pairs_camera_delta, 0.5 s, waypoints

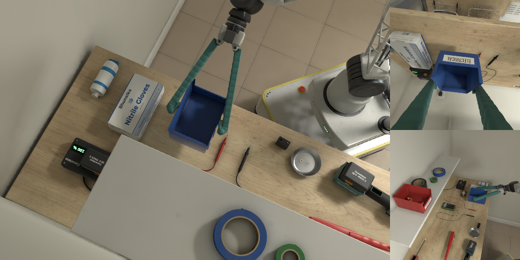R 6 -36 1369, -38 91 18, 92 39 -8, 151. Camera 1457, 6 -31 -95

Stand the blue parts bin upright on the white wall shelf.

position x=+4 y=-10 z=-197 rotation rx=-0.5 ry=-0.3 rz=+0.3 grip=-4
